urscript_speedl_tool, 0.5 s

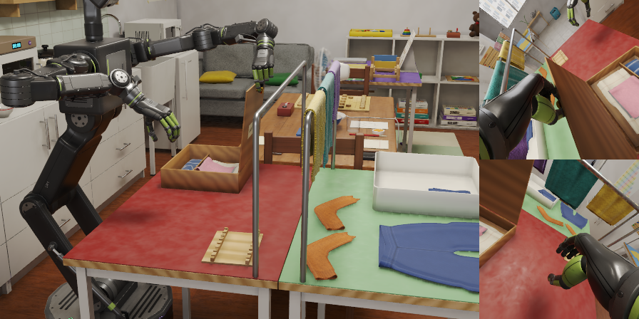R -239 494 1807, 16 98 10, 97 -13 -22, 50, tips 15 14 124, 21 79 125, 4 79 125, -12 80 122, -27 82 109. L 72 398 2113, 7 100 -1, 24 0 97, 7, tips 14 -31 123, 16 -62 124, 6 -44 63, -10 -42 56, -22 -42 51. Base. Camera 1527, 0 30 95, 100 1 0

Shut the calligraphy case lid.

speedl(in_tool([0.000, -0.001, 0.000, 0.00, 0.00, 0.00]), a=5) # right
rq_move(121) # right
set_thumb([0.000, 0.000, 0.000]) # right
set_index([0.000, 0.000, 0.000]) # right
set_middle([0.000, 0.000, 0.000]) # right
set_ring([0.000, 0.000, 0.000]) # right
set_little([0.000, 0.000, 0.000]) # right
speedl(in_tool([0.083, 0.000, -0.012, 0.00, 0.00, 0.00]), a=5) # left
rq_move(255) # left
set_thumb([0.003, -0.015, -0.006]) # left
set_index([0.003, 0.013, -0.007]) # left
set_middle([0.000, -0.002, 0.000]) # left
set_ring([0.000, -0.004, -0.002]) # left
set_little([0.000, 0.000, 0.000]) # left
set_base([0.000, 0.000, 0.000])
